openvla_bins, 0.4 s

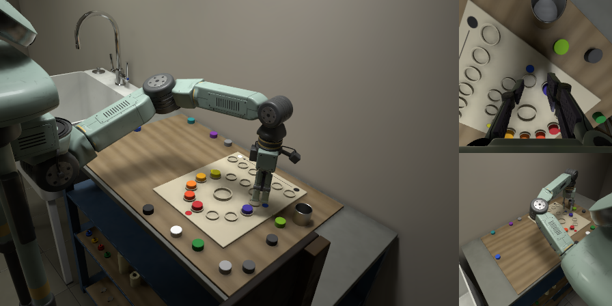R 91 107 1018, -10 86 50, -17 48 -86, 42. Base. Camera 678, 9 -86 -51

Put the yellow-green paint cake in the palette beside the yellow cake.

165 159 99 128 140 135 90 128 128 128
